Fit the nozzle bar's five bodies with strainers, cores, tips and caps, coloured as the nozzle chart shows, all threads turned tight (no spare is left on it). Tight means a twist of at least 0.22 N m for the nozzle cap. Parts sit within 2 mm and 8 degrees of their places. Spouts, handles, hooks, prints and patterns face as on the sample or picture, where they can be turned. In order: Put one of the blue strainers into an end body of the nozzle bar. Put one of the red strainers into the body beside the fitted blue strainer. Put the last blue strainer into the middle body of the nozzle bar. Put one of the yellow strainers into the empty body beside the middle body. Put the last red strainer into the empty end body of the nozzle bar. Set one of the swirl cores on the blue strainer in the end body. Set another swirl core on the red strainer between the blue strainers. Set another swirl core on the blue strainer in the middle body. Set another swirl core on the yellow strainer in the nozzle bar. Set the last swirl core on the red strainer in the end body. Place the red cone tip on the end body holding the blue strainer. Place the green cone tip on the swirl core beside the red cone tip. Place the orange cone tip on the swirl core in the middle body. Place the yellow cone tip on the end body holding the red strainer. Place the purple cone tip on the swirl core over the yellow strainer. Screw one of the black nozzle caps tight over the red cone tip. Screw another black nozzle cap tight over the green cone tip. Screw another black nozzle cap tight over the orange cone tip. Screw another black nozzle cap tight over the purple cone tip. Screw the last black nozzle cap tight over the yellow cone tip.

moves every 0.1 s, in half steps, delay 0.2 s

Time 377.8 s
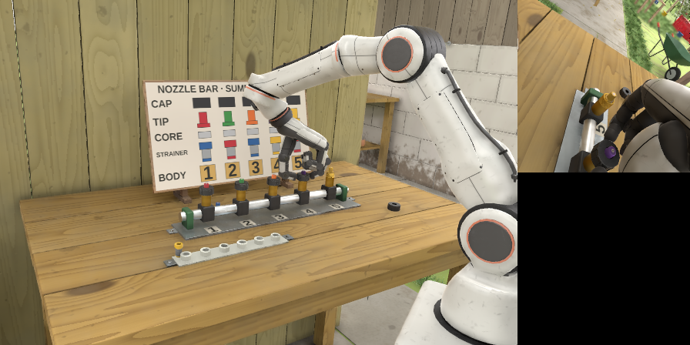C517 R537598557503600500590497543022t524536655i524596656m509563600r486557587l469556579e576501464

R503496499501408503500r500500503l501500502
R503496499501410503500l501500502
R503496499501416503500r500501502
R501496498501426503500r500501502
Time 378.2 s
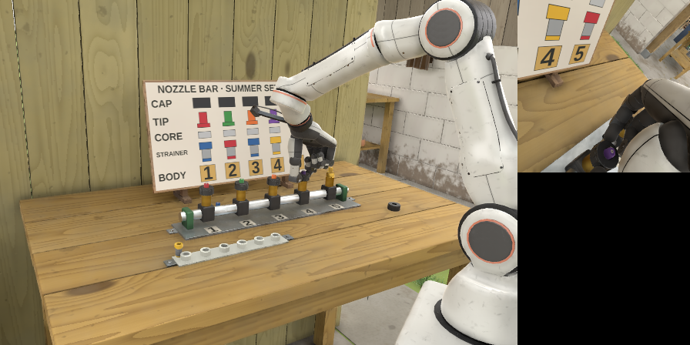C517 R537598558502600502549497587022t524536655i524596657m509562605r486556591l470555583e587494453

R502496501503434503500
R502496501503446503500
R502498501501456503500
R502498501501462503500
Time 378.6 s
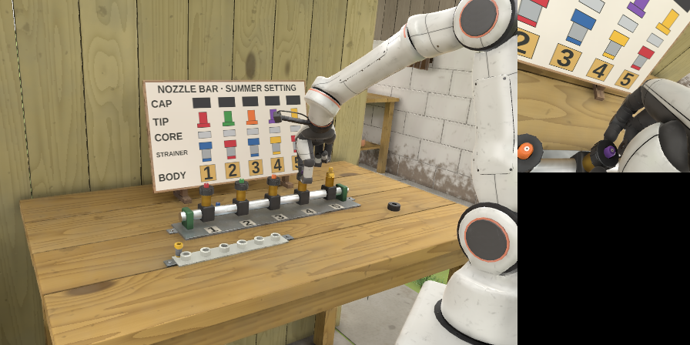C517 R537598558501600502493498600022t524536655i524596657m509562605r486557594l470555585e596490446

R502498501501466503500
R503498499499468502500
R503498499499470502500
R502498501499470502500
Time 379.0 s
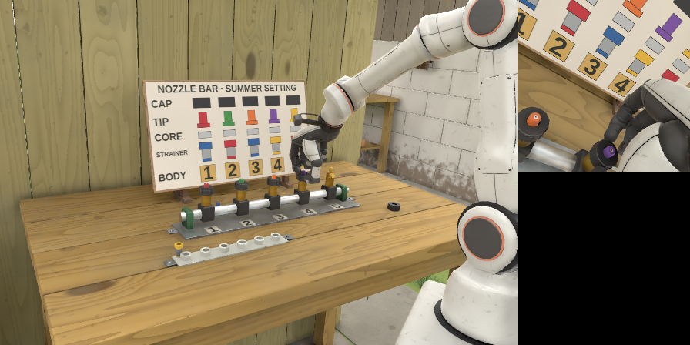C517 R537598558500600503461497592022t524536655i524596657m509562605r486557594l470555585e599490446

R500498500499470502500
R500498500499468502500
R500498500499464502500
R500498500499460502500
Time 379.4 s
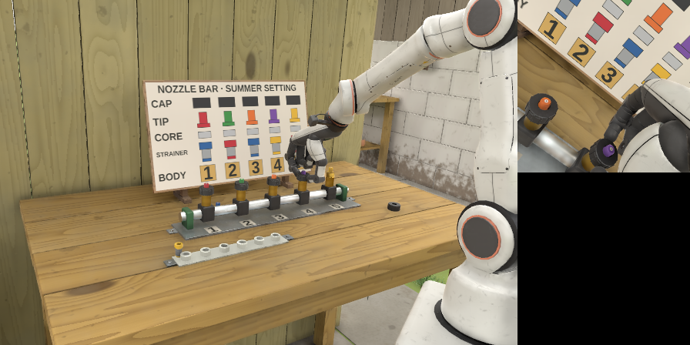C517 R537598558499600503443497582022t524536655i524596657m509562605r486557594l470555585e600490447

R498498499499456502500
R498498499499450502500
R500498500499444502500
R500498500497434501500
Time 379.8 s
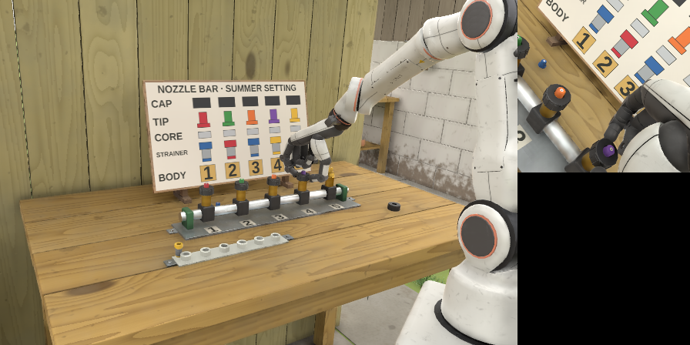C517 R537598558499600502418498558022t524536655i524596657m509562605r486557594l470555585e600492454

R500500500497424501500
R498500499497416503500
R498500499497412501500
R498500499496410500500t500504500i500496500
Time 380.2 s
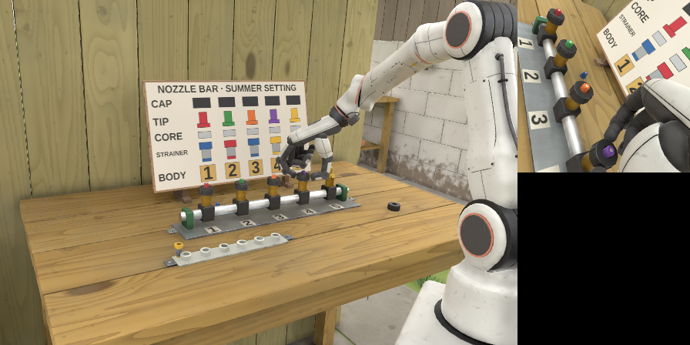C517 R536598558498600502400498508022t524536655i524596657m509562605r486557594l470555585e597498469

R499500497496408498500t500505500i500495500
R499500497496416498500t500505500i500495500
R499500497494448498500i500500499
R501500498494486498500t500499499i501498499
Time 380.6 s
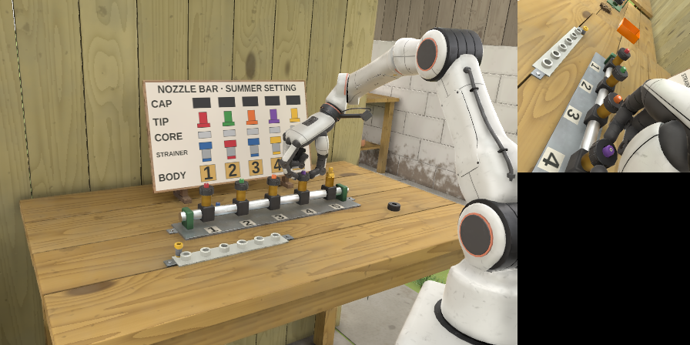C517 R536598558497600500418497443017t524540655i524593657m509562605r486557594l470555585e590511486

R503500497496534498500t500502499i501495498m500500497r500500497l500501497
R503498497498572499500t500505498i501491497m500500495r500500496l501500496
R505496498500588500500r500500496l501501496
R505496498502592501500t501508498i501492498m500500495r500500496l501501496
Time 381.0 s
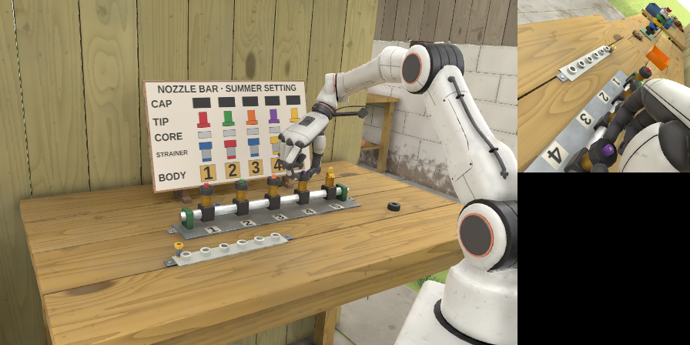C517 R536599558498600498416497446016t524540654i525592656m509562603r486557592l470556583e592508484

R505496498502594501500m500500496r500500496l501501496
R505496498504592502500m500500496r499500496
R503498497504586500500m500500496r499501496l500501497
R504498495504574500500m500500496r499501496l500500497
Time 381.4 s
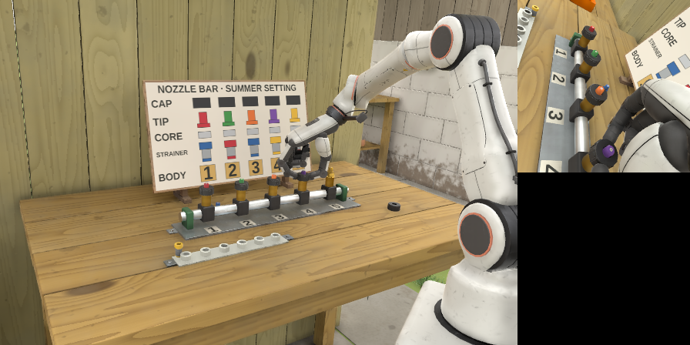C517 R536598558498600498400498503015t524541654i525591656m509562598r486557588l470557579e597499470

R504498495504564500500m500500496r500501496l500501497
R502498496503556499500m500501496r500501496l500501497
R502498496503548499500
R502498496503542499500
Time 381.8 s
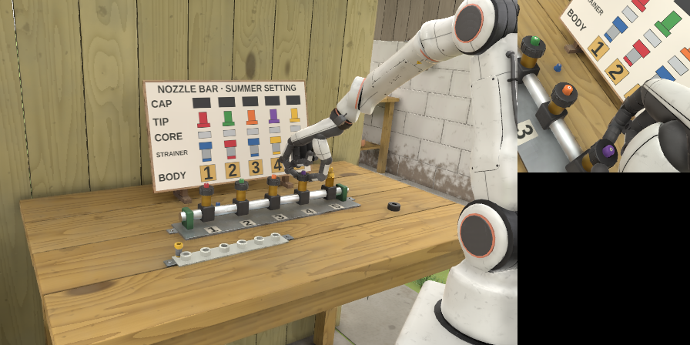C517 R537598558497600501418498557014t524541655i525591656m509562593r486558583l470558575e600492454

R502498496503536499500m500501498r499502499l500501499
R502498496503534499500
R502498496501532498500
R501498498501530498500t502508497r500502499
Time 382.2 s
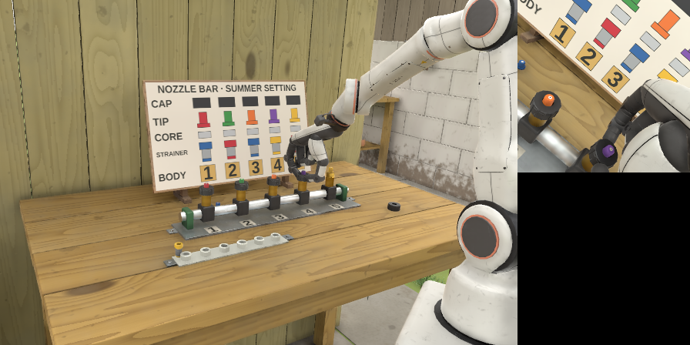C517 R537598558498600502441497580015t524541655i525591657m509563590r486559580l469559573e600490448

R501498498501532498500
R501498498503532499500
R501498498503534499500
R499498497501538498500
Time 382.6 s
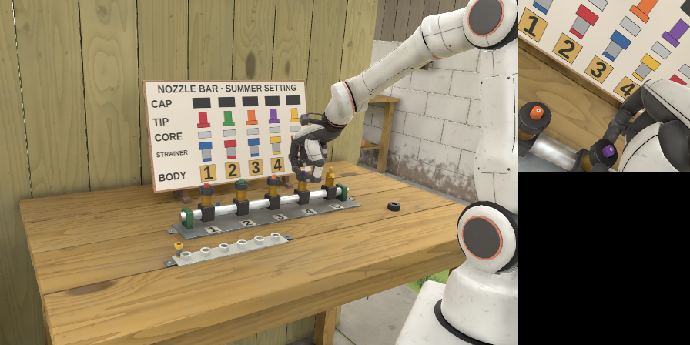C517 R537598558498600502461497592015t524541655i524591657m509564589r486561579l469560572e599490446

R499498497501546498500
R499498497501550498500t501507497i501493497
R500498500501538498500t500503499i500497499
R500498500501518498500t500499500i500501500
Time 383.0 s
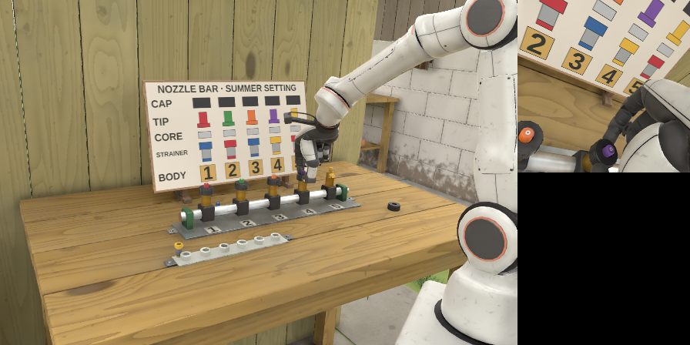C517 R537598557499600503494497600015t524541654i524591657m509564589r486561579l469560572e596490446

hold
R500498500t501499500i500502500
R500498500500486500500t501498500i500502500
R500498500500464500500t500497500i499504500
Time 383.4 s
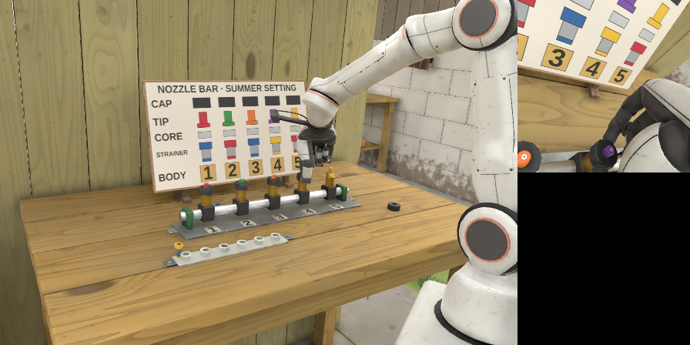C517 R537598557500600503507497600018t524539655i524592657m509564589r486561579l469560572e595490447

R502498501500452500500t500497500
R503498499500456500500t500499500m500499503r500499502l500499502
R503498499499462502500m500499508r500498506l501497504
R503498499499466502500t500501500m500500510r500495507l501497508
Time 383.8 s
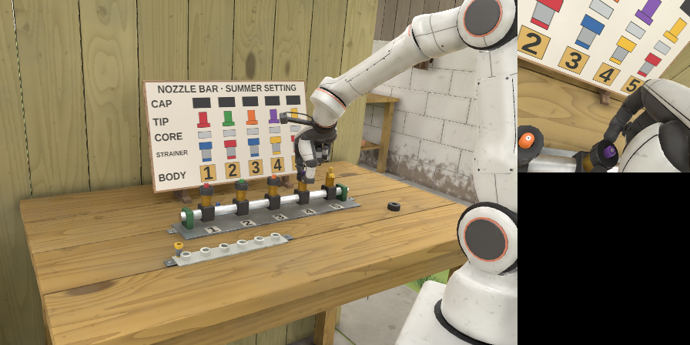C517 R537598558500600503480497598023t524536655i524596657m509564589r486561579l469560572e598490445

R502498501499468502500m500500509r500498508l501499504
R502498501499470502500m499500508l500500502
R500498500501470503500m499499506r500500506l501500502
R501498498499470502500m500499504r500500503l500500503
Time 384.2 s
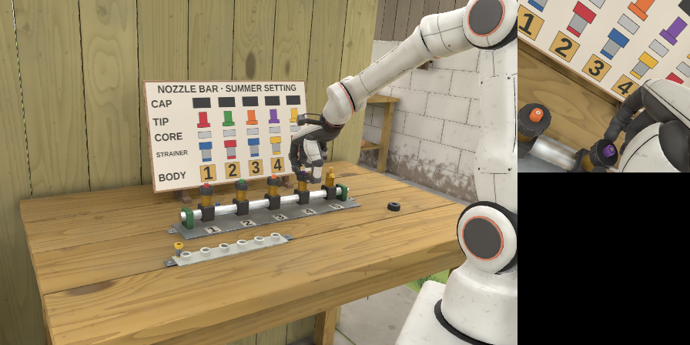C517 R537598558500600503456497590022t524537655i524596657m509563600r486557588l469557579e600490446

R501498498499468502500r500500503
R500500500499466502500m500500501r500500502l500500502
R500500500499464502500l501500502
R500498500499456502500
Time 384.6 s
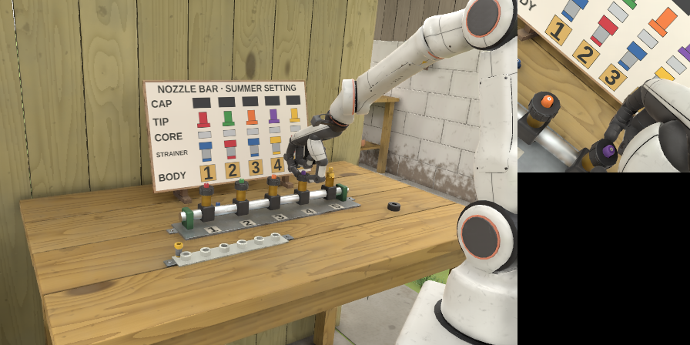C517 R537598558499600503439497579021t524537655i524596657m509562604r486557592l469557581e600490448

R500498500499450502500i500499500l501499502
R500498500499442502500t500505500i501494500
R498498499497432501500
R500500500497432501500i501494500
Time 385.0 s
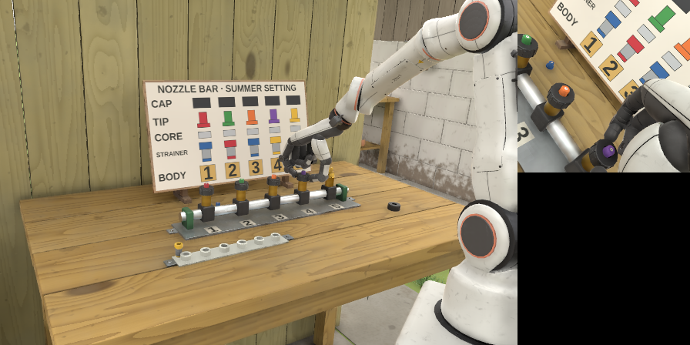C517 R537598558498600502414497550021t524537655i524596657m509562605r486557594l470556584e599492457

R500500500497458501500t500498499i500499499
R501500498497486501500t500502499i501496498m500500499r500500498l500500499
Rt500505498i501493497m500500495r500500496l501500496
Rt500508497i501492496r500500496
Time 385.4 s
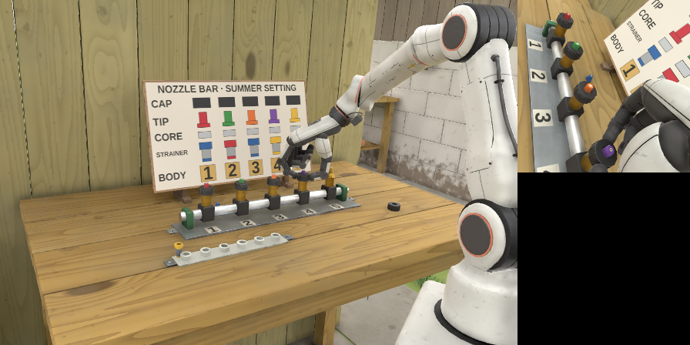C517 R536598558497600502401497514017t525538655i525592657m509562605r486557594l470556584e598496466

Rt500506498i501494497m500500495r500500496l501501496
Rt500506498i501493497m500500496r500500496l501501496
R501498498500506500500t501509497i502491496m500500496r500500496
R503498497500536500500t502515494i503485493m500500496r500501496l500501497
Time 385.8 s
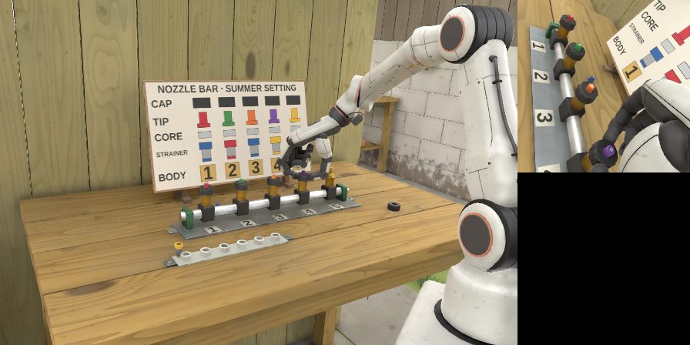C517 R536599558497600501401497514015t524540654i525591656m509562600r486557589l470556580e598496466

R503498497500564500500t502518493i503482492m500500496r500501496l500501497
R503496497502568501500t502519493i503481492m500500496r500501496l500501497
R502496496502562501500m500500496r499501496l500501497
R502496496503554499500m500501497
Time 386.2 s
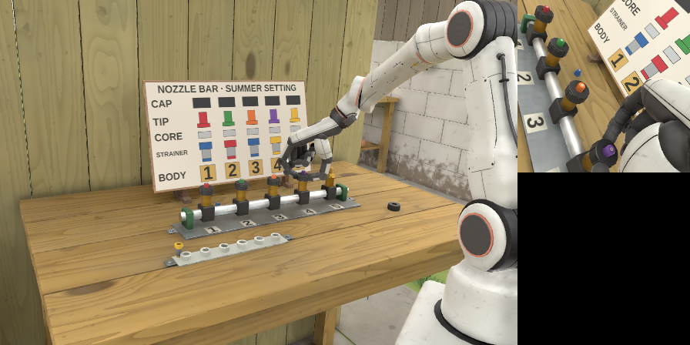C517 R537599558497600500410498544014t524541653i525590655m509562594r486557584l470558575e599492456

R503498497503544499500m500501497r499502498l500501498
R503498497503538499500
R502498496503534499500
R501498498503532499500t504519493m500501499r500502499
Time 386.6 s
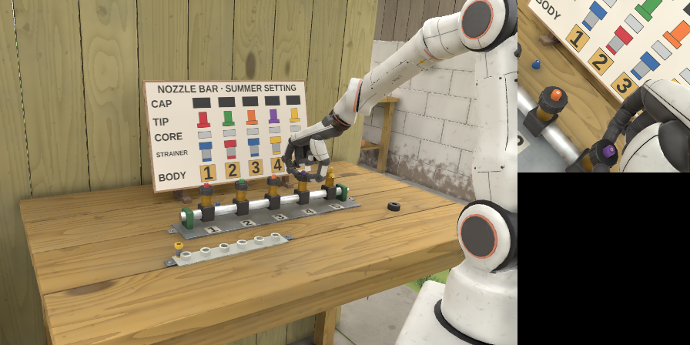C517 R537599558498600502433497574014t523541654i525590656m509563590r486559580l469559573e600490449

R503498499501532498500
R503498499501530498500
R503498499502530501500
R501498498502530501500
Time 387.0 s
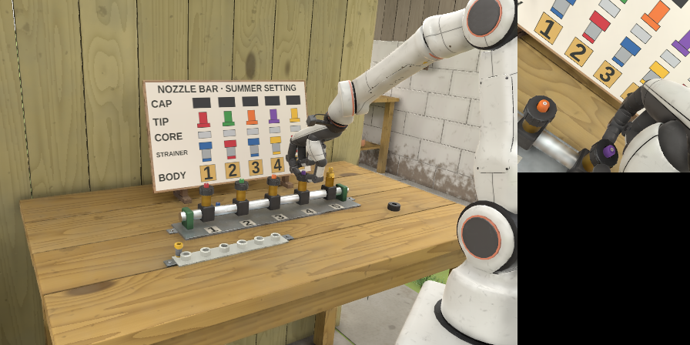C517 R537598558499600502451497587014t522541654i525590656m509564589r486560580l469559572e600490447

R501498498500532500500
R501498498500532500500
R503498499500532500500t507519492
R503498499501530498500
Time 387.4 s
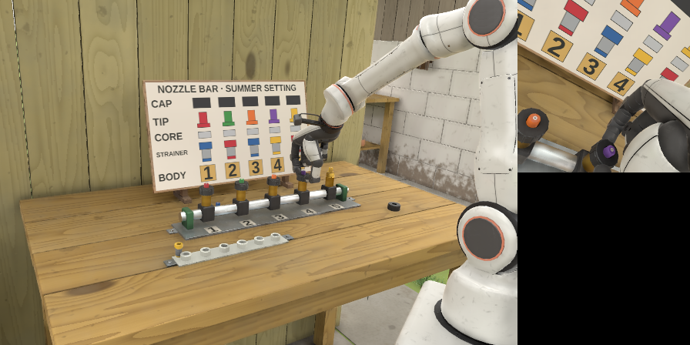C517 R537598558499600503471497596014t521541654i525590656m509564589r486561580l469559572e599489445

R501498498501532498500
R501498498500530500500
R500496500500522500500
R500496500500516500500
